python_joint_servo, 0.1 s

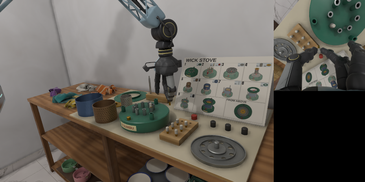R joints 5 45 -3 92 4 43 -75, 786 -89 158, 1 1 -100, 42 91 1, 6, tips 0 -17 175, 30 98 174, 0 12 177, -30 98 174. Torso joints 597. Camera 294 -674 419, 47 83 -28, 85 -52 -12
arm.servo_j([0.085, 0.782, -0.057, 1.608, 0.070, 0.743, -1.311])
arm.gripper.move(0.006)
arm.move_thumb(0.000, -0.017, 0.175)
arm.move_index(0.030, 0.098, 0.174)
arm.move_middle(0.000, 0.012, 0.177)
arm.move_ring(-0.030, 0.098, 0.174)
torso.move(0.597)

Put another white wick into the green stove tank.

arm.servo_j([0.018, 0.727, -0.064, 1.685, 0.091, 0.729, -1.269])
arm.gripper.move(0.000)
arm.move_thumb(0.000, -0.006, 0.170)
arm.move_index(0.030, 0.094, 0.176)
arm.move_middle(0.000, -0.004, 0.170)
arm.move_ring(-0.030, 0.094, 0.176)
